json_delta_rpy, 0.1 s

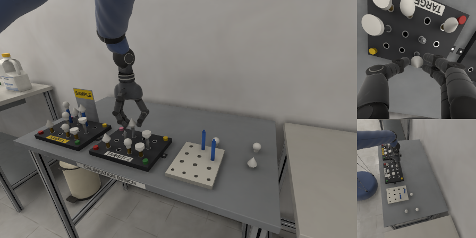R 664 -317 92, -1 2 -100, -26 97 2, 33, tips 0 -29 176, 15 26 178, -15 26 178. Base. Camera 101 -799 462, 81 38 -45, 42 -91 -2

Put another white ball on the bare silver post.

{"arm": {"grip": 0.23}}
